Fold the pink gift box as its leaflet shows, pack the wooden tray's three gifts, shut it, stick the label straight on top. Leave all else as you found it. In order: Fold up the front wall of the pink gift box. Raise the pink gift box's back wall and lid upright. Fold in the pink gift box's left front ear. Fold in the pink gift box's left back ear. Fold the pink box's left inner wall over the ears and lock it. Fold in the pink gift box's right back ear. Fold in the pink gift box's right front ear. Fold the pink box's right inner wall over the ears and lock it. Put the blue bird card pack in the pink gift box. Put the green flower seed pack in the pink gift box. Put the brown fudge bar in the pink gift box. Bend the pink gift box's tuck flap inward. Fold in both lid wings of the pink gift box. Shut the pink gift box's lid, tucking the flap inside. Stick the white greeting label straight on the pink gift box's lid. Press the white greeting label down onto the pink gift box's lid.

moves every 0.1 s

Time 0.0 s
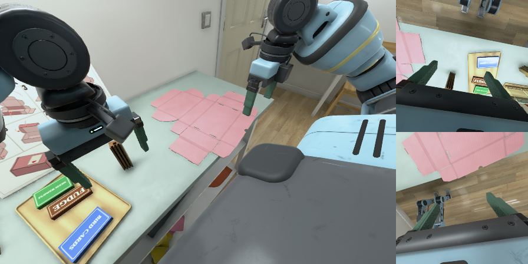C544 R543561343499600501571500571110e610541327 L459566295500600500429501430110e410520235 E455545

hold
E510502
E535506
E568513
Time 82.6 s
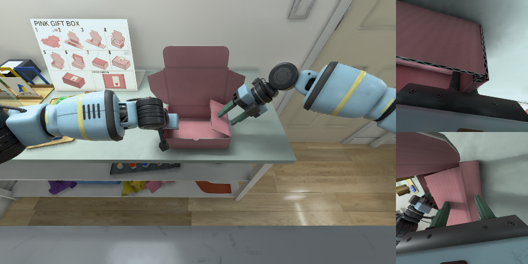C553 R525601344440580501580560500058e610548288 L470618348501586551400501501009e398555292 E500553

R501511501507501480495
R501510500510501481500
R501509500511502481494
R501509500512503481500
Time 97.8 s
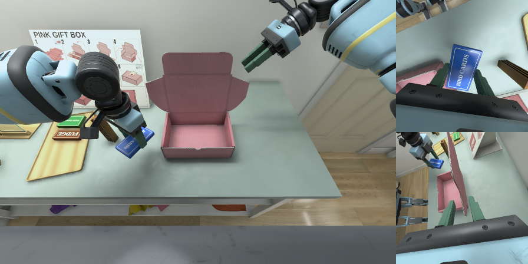C553 R536559360429570491500512599033e599540294 L454596317500600500414500551057e384539284 E500553

L550500514501486500500
L550500514500486500500
L550500515500485500500
L550501515500485500500
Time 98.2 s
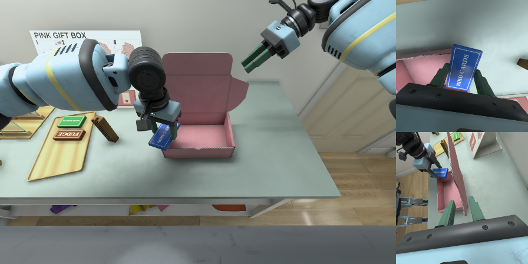C553 R536560360429570491500512599033e599540294 L476596323499600499405500532057e404540296 E500553

L550500514501486499500e547499516
L550500514501486499500e549497513
L548501514501486500500
L543506513500488500500
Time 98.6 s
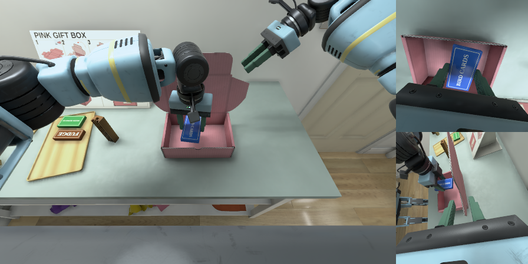C553 R536560360429570491500512599033e599540294 L498597329499600500401500511057e425540302 E500553

L536513512500490500500
L522527509501494499500
L510538507501497499500
L502539504
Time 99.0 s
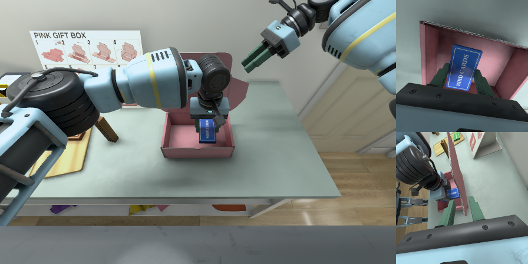C553 R536560360429570491500512599033e599540294 L509607333500600500400500500057e437547303 E500553

L500532503e504514499
L500524501
L500516500
L499508500
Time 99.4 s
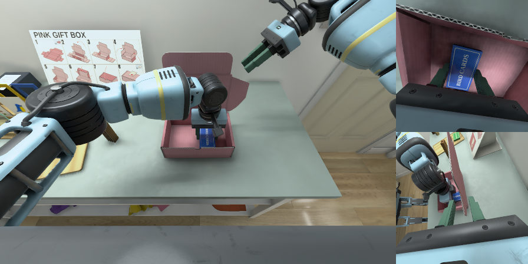C553 R536559360429570491500512599033e599540294 L509618334500600500400500500057e439551302 E500553

L499503500500500500513
hold
hold
hold
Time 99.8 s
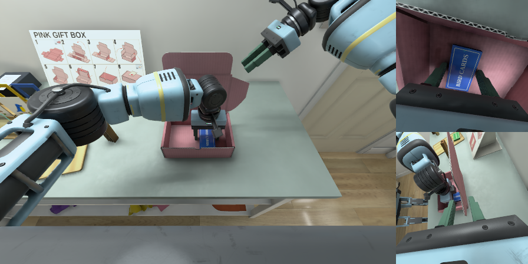C553 R536559360429570491500512599033e599540294 L508619334500600500400500500070e439552302 E500553

L500497500
L500487499
L500475498
L500461497
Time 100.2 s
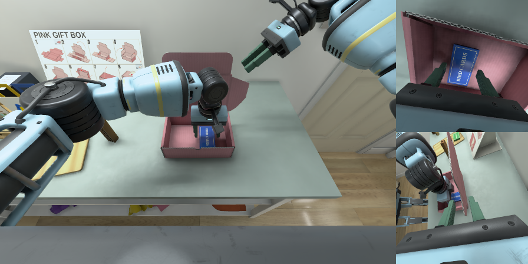C553 R536559360429570491500512599033e600540294 L509611333500600500400500500070e438549302 E500553

L497453497500501501504e495473502
L485457498501505501500e484473501
L470467499502509501500
L457478500503513502500
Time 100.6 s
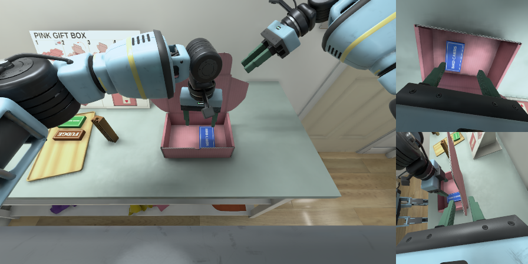C553 R536560360429570491500512599033e599540294 L500595333499600503400499510074e430539303 E500553

L450486500503516502500
L447488501503517502500
L446488501503517503500e453490487
L447488501504516503500e455489484
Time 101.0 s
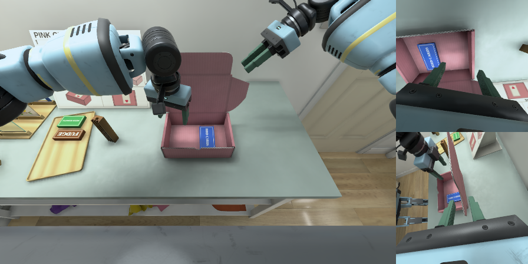C553 R536560360429570491500512599033e600540294 L477589333497600509406494534074e410536298 E500553

L447488501504516503500e454491480
L447488501504517503500e455494477
L447488500503517503500e458494475
L448488500503516502500
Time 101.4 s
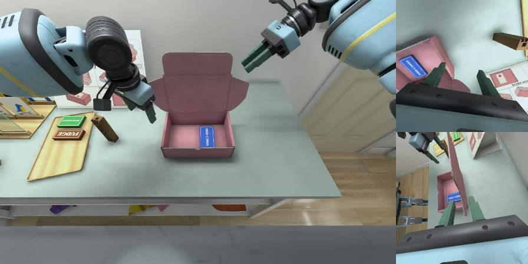C553 R536560360429570491500512599033e600540294 L454584333496599515418488556074e390533289 E500553

L448487501503516502500
L448488501504517503500
L449488501504517503500
L448489502503517503500e470499466
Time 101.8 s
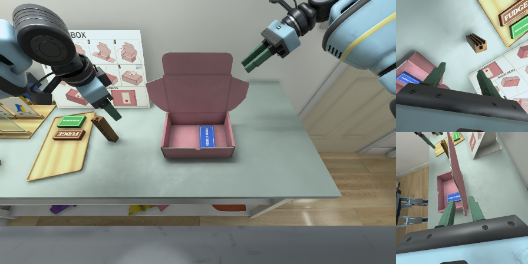C553 R536560360429570491500512599033e600540294 L431578334498597522435482573074e374533275 E500553

L448490503503517502500e473498465
L448495505502517502500
L448502507500517502500
L450511511497516502500
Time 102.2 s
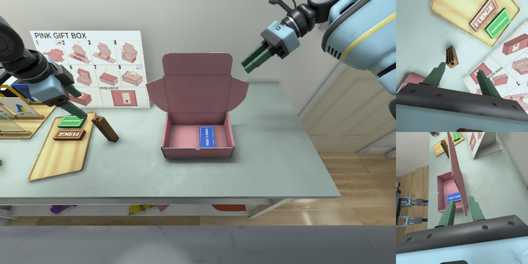C553 R536560360429570491500512599033e600540295 L408578337501597524456479587074e364534261 E500553

L453517515496515502500
L457523518494515502500
L458527519493514502500
L460528519493513502500e509504516
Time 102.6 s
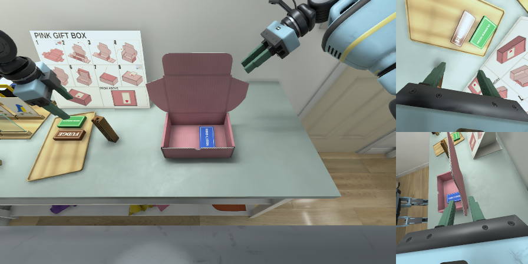C553 R536560360429570491500512599033e600540294 L389588344503599514476487596074e364537261 E500553

L460529520493513503500
L460528521493513503500
L462528519493513502500
L468523516495511502500
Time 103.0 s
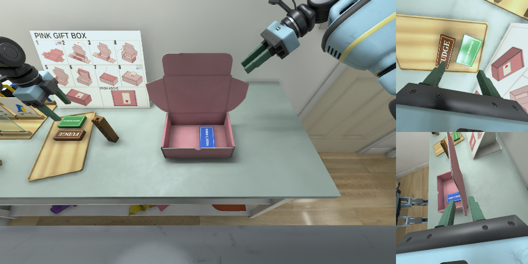C553 R536560360429570491500512599033e600540294 L372600352501600503495497600074e371541271 E500553

L476517512496508502500
L488509507498504501500
hold
hold
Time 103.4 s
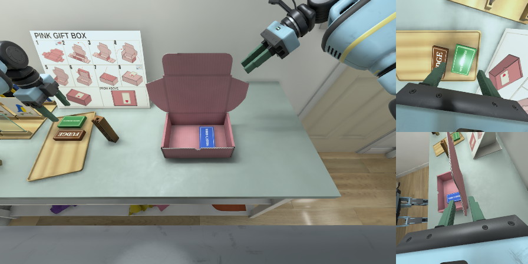C553 R536560360429570491500512599033e599540294 L367604354500600500500500600074e377543278 E500553

hold
hold
hold
L500510501500501500497
L499520501
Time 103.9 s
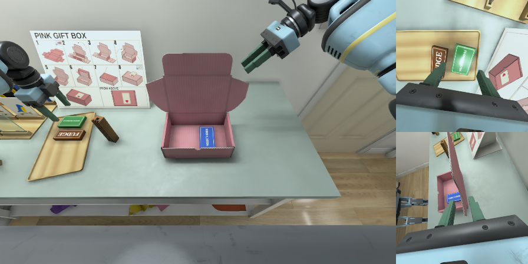C553 R536560360429570491500512599033e599540295 L367605355500600500500500600071e377544278 E500553

L499525501500501500497
L499525501
L500524500500500500497
L500519500
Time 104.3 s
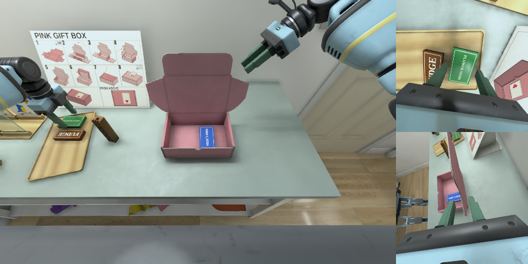C553 R536560360429570491500512599033e599540294 L367616355500600500501500600065e379549279 E500553

L500511500
hold
hold
L500500500500500500497
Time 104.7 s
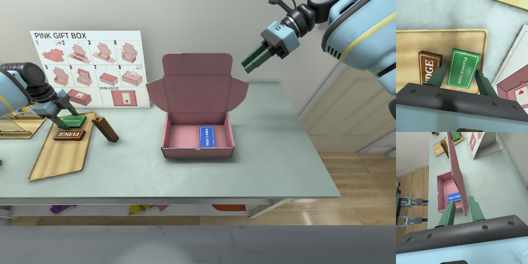C553 R536560360429570491500512599033e599540294 L367619355500600500501500600065e379550279 E500553

L500500500500500500496
hold
L500500500500500500497
hold
